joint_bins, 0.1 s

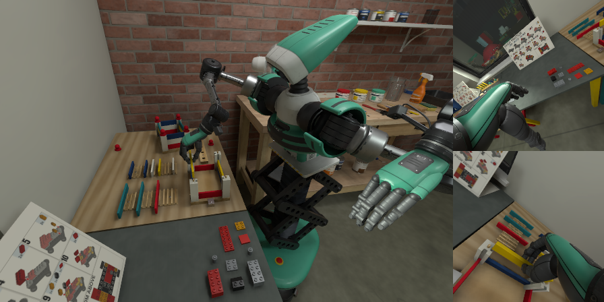R joints 124 34 -112 122 61 -78 103, 495 -62 905, 5 -1 -100, 98 -18 5, 3, tips 15 38 124, 24 56 125, 6 56 125, -10 42 56, -22 42 51. L joints 123 135 -65 128 107 -94 -3, 233 483 1068, 0 1 -100, -100 -1 0, 96, tips 15 12 123, 21 -106 124, 4 -106 125, -13 -107 122, -28 -104 102. Torso joints 186. Base. Camera 651 649 1385, -34 -78 -52, -92 38 3

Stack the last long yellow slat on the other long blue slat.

127 127 128 128 128 128 128 0 128 128 128 128 128 128 128 128 128 128 128 128 128 128 128 128 128 128 128 128 128 128 255 128 128 128 128 128 128 128 128 128 128 128 128 128 128 128 128 128 128 128
